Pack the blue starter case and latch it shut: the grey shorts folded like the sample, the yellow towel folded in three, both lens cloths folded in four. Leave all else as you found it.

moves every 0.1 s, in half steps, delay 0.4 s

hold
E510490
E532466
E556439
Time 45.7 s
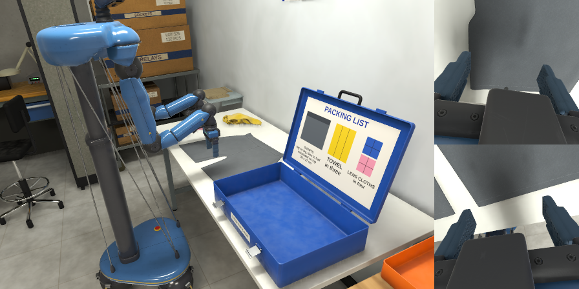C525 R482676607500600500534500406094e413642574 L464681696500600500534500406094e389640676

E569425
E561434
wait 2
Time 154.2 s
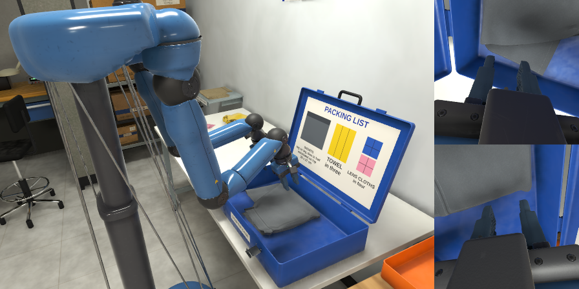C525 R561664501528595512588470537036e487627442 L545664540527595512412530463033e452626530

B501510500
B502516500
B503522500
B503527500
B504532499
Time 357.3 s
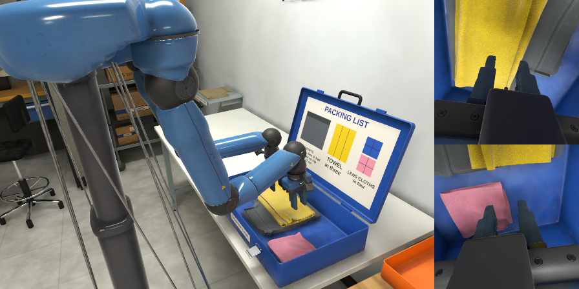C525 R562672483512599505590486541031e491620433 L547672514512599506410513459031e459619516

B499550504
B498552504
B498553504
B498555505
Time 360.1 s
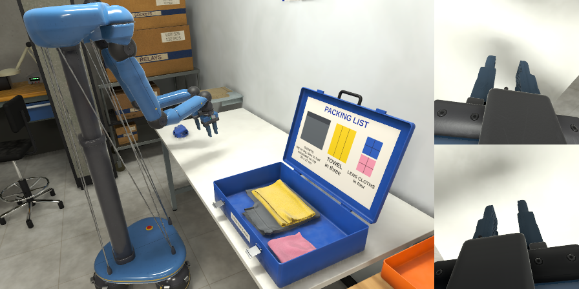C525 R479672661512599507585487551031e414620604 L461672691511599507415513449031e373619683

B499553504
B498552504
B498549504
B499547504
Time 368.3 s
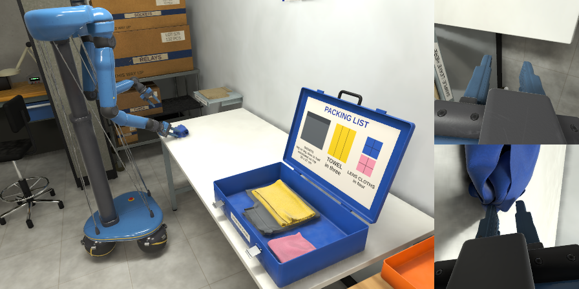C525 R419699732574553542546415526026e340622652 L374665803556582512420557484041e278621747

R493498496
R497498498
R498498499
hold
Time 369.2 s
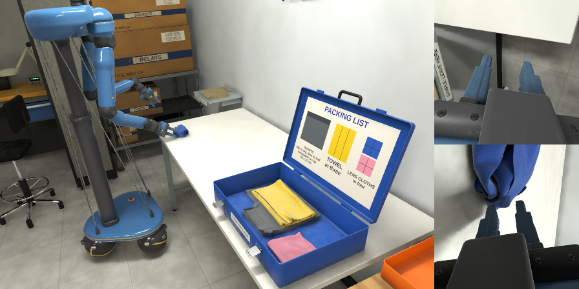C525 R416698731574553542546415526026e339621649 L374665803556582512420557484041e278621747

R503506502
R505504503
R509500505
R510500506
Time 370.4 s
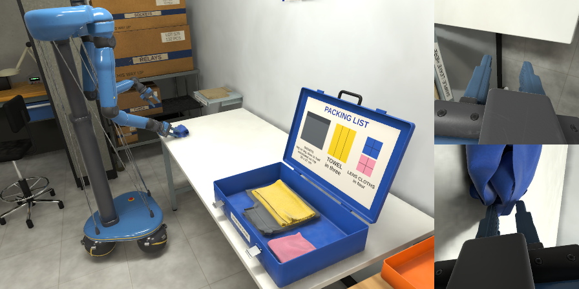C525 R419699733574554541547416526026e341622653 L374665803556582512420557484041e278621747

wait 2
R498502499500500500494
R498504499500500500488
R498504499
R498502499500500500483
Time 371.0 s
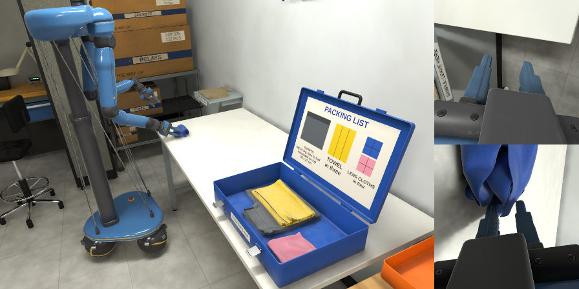C525 R420698733574554541547416526026e341622653 L374665803556582512420557484041e278621747

R498502499
R497504498500500500497
R497504498
hold
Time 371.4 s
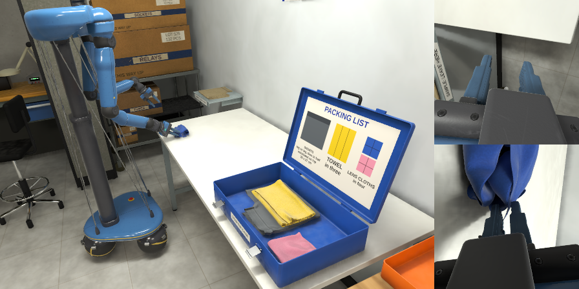C525 R419699733574554541547416526008e341622653 L374665803556582512420557484041e278621747

R500502500
R498502499
hold
R500500500
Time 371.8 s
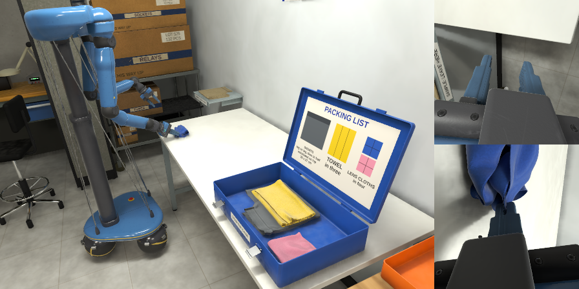C525 R419700733574554541547416526003e341622653 L374665803556582512420557484041e278621747

hold
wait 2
R500496500
R498494499
R498490496499500502500
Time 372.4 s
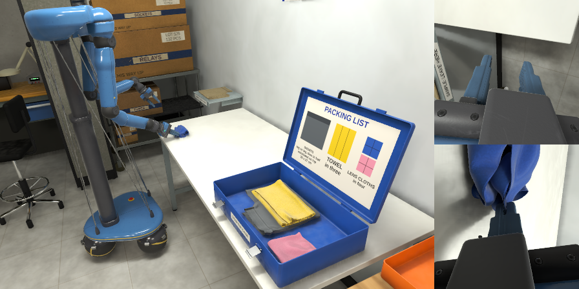C525 R419700733574554541547416526003e341622653 L374665803556582512420557484041e278621747

R498484496497500505500
R498478496497500505500
R496476495497498505500
R496476495497498505500
R497476498497500505500
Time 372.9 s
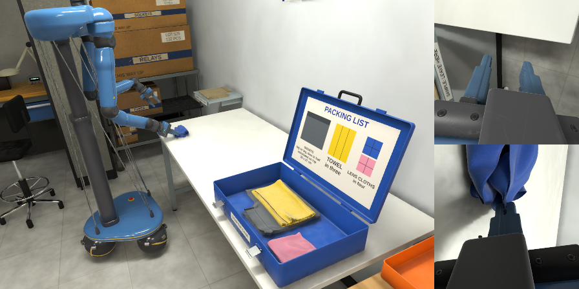C525 R418698732573555541548416527003e340622651 L374665803556582512420557484041e278621747

R497478498497500505500
R495482497
R497486498499500502500
R498492499499500502500
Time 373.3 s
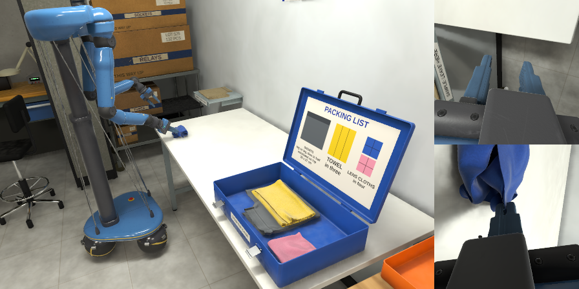C525 R418693731570559540551419529003e338621648 L374665803556582512420557484041e278621747

R500496500
hold
hold
hold
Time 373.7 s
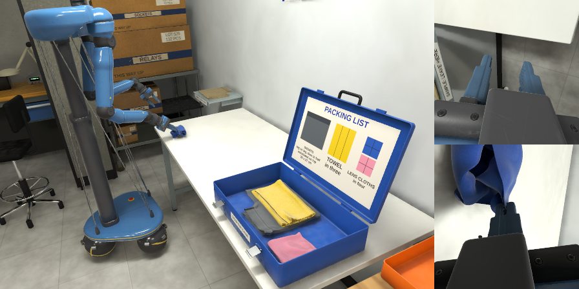C525 R417690731569561539553421530003e337621647 L374665803556582512420557484041e278621747

R500494500
R502486501499500502500
R502474501499498502500
R502464504499498502500
R501456505498498503500
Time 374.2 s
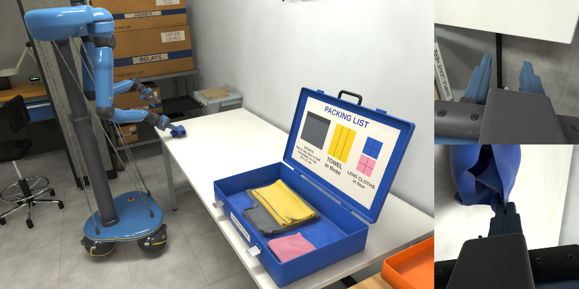C525 R417689731569561539553421530003e337621647 L374665803556582512420557484041e278621747

R503450506498498503500
R505448507498498503500
R504446509498498503500
R504446509498498503500
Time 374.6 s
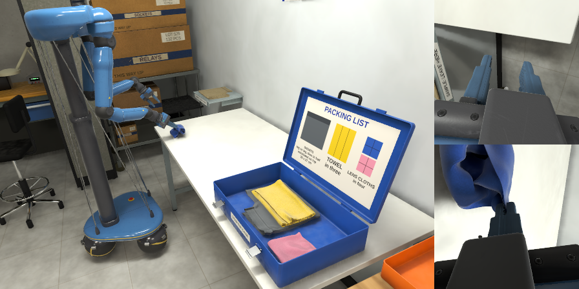C525 R417683732567563539554422532003e335620645 L374665803556582512420557484041e278621747

R505448507498498503500
R505448507498498503500
R505448507498498503500
R504448509498498503500
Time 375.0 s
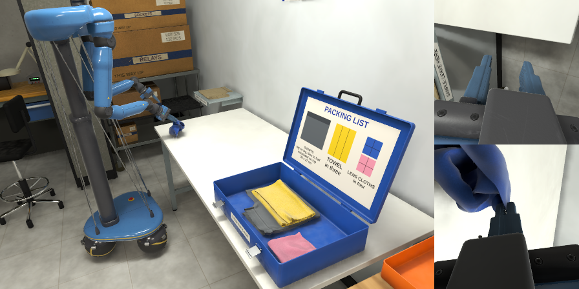C525 R418671733565565539556424534003e335620645 L374665803556582512420557484041e278621747

R504448509498496503500
R504446509498496503500
R504446509498498503500
R504448509
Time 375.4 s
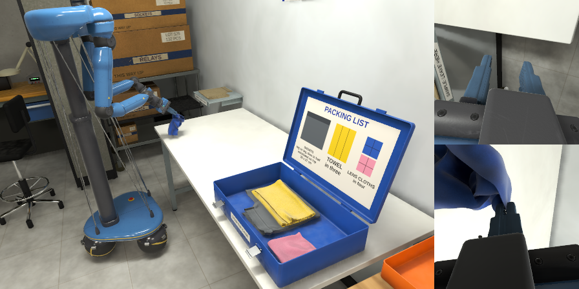C525 R419659735562568539557426536003e336621647 L374665803556582512420557484041e278621747

R504448509499498502500
R506446510
R506446510501498498500
R506446510
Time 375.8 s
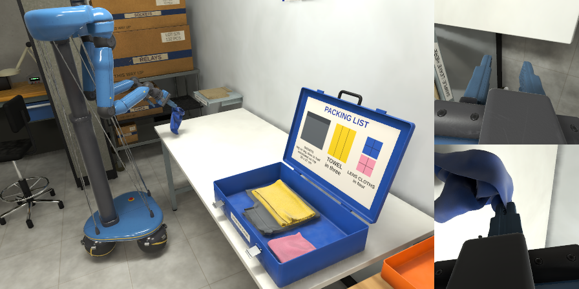C525 R419649737560570539558428538003e337621650 L374665803556582512420557484041e278621747

R506448510501498498500
R505448512502498497500
R506446513
R506446513501500498500
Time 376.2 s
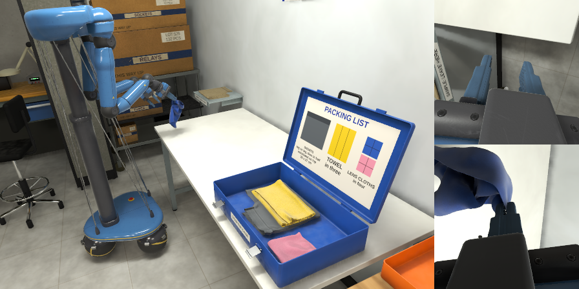C525 R420637739559570540558428539003e341622655 L374665803556582512420557484041e278621747

R506446513501498498500
R505446512502498497500
R505448512
R505448512501498498500
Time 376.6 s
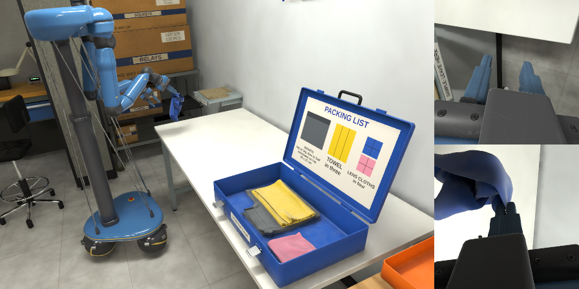C525 R422624742560568542556427539003e346624662 L374665803556582512420557484041e278621747

R506446513501498498500
R506446513501498498500
R505448515501498498500
R505454512502498497500
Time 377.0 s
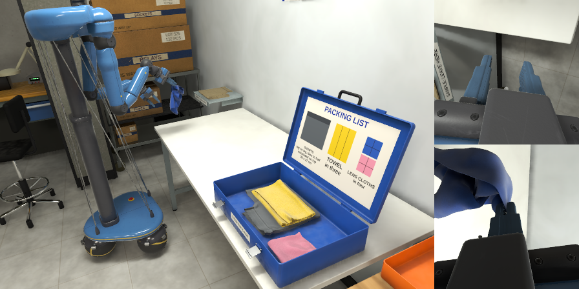C525 R423614744561567543554426539003e350624668 L374665803556582512420557484041e278621747

R504460509
R503470506
R501482505
R501492503
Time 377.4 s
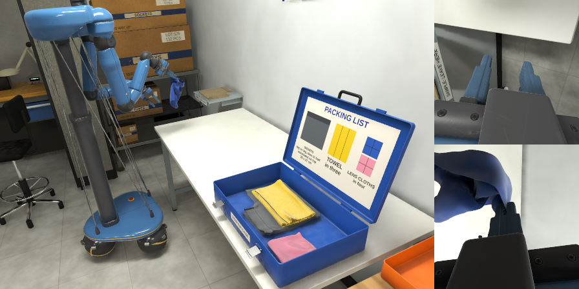C525 R424602747561566545553424539003e357623677 L374665803556582512420557484041e278621747

hold
hold
hold
hold
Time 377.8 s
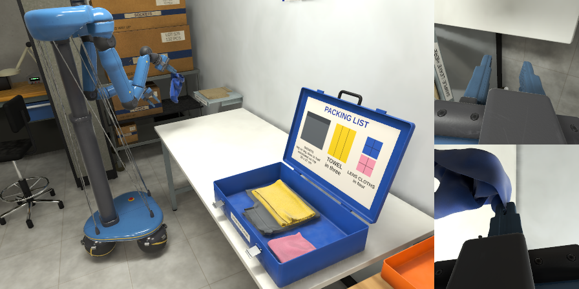C525 R425595749562565545552424539003e361622683 L374665803556582512420557484041e278621747

hold
hold
hold
hold
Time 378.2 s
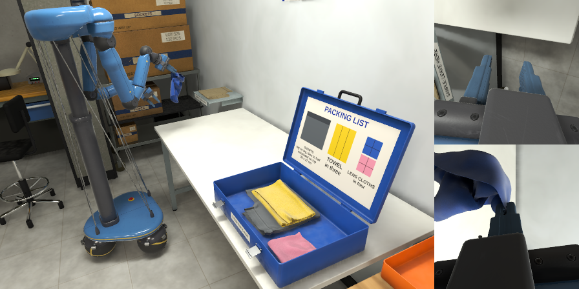C525 R425595749562565545552424539003e361622683 L374665803556582512420557484041e278621747

hold
hold
hold
hold
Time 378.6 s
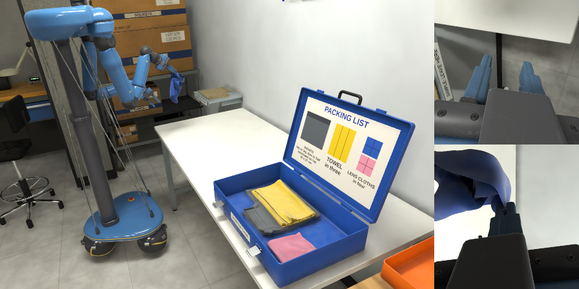C525 R425595749562565545552424539003e361622683 L374665803556582512420557484041e278621747

hold
hold
hold
hold
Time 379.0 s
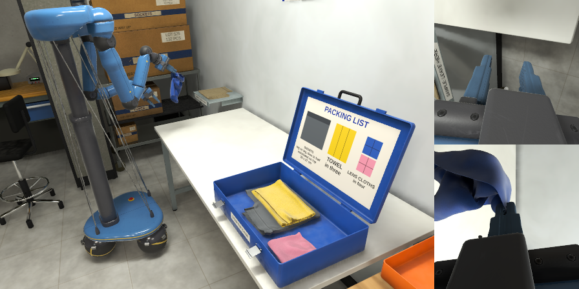C525 R425595749562565545552424539003e361622683 L374665803556582512420557484041e278621747

hold
hold
hold
hold
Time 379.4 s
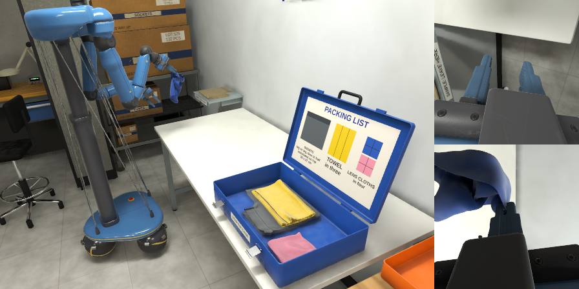C525 R425595749562565545552424539003e361622683 L374665803556582512420557484041e278621747

hold
hold
hold
hold
hold
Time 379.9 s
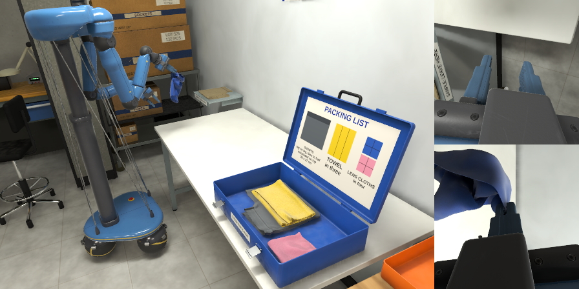C525 R425595749562565545552424539003e361622683 L374665803556582512420557484041e278621747

hold
L501496498496500500500
L503494495492498498500
L505488491484498495500
L507484488478498494500
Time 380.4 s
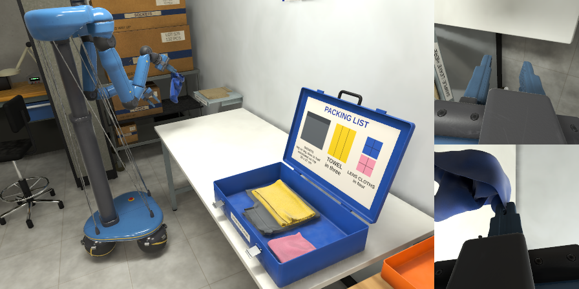C525 R425595749562565545552424539003e361622683 L374665803556582512420557484041e278621747

L510478487473496491500
L512476484469496489500
L512474484468496491500
L512474484468496491500
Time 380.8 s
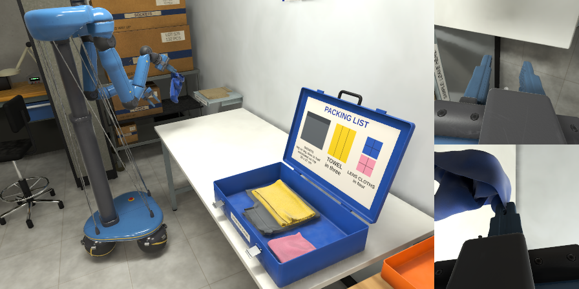C525 R425595749562565545552424539003e361622683 L375664801558581505421558478041e280622747

L513474482467496490500
L512474484467496490500
L512474484468496491500
L512474484468496491500
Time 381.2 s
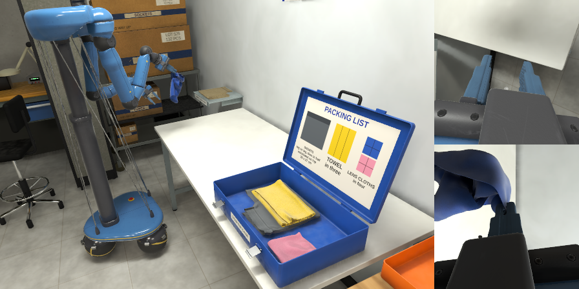C525 R425595749562565545552424539003e361622683 L377658798564576489427556462041e284622748

L512472484468496491500
L511472485467496490500
L511472485468496488500
L511472485469496489500
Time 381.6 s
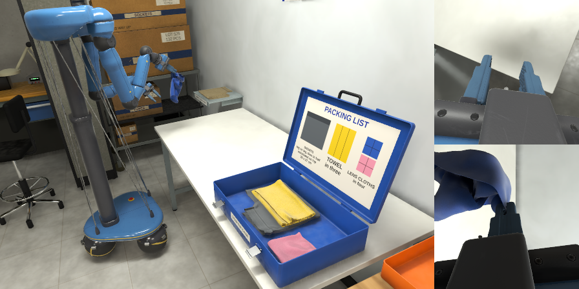C525 R425595749562565545552424539003e361622683 L380653794570566473432550446041e287623750

L511472485468496491500
L511472485468496491500
L510476487471496490500
L509478489475496492500
